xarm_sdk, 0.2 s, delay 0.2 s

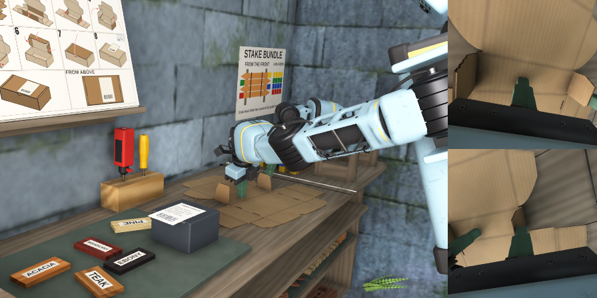R 610 -183 62, 19 7 -98, -10 -99 -9, 0. L 629 -52 17, 16 -30 -94, -13 -95 28, 0. Base. Camera -92 1075 466, 56 -79 -23, -81 -59 6
right.set_servo_cartesian([610.1, -182.6, 61.6, -175.0, -10.4, -6.9])
right.set_gripper_position(0)
left.set_servo_cartesian([629.3, -51.5, 16.8, 163.3, -11.2, -4.3])
left.set_gripper_position(0)
base.move(0.0, 0.0, 0.0)

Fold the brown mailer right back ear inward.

right.set_servo_cartesian([614.9, -148.7, 30.1, -172.1, -10.5, -7.3])
left.set_servo_cartesian([627.9, -53.0, 11.8, 163.1, -10.9, -4.3])
base.move(0.0, -0.1, 0.0)
